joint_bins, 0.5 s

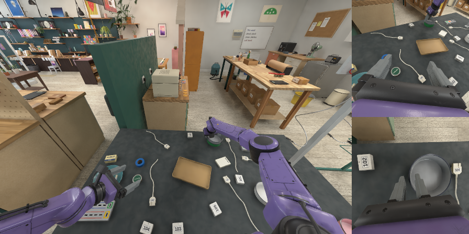R joints 80 46 74 50 66 57 12, 669 -497 75, 34 -22 -91, -28 -95 13, 26. L joints 121 60 38 135 9 16 68, 452 76 230, 49 -69 -53, -84 -53 -9, 94. Torso joints 782. Base. Camera 133 -30 753, 76 -27 -59, -34 -94 0

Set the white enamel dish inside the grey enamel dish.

167 197 108 235 84 168 185 72 128 128 128 128 128 128 128 255 128 128 128 128
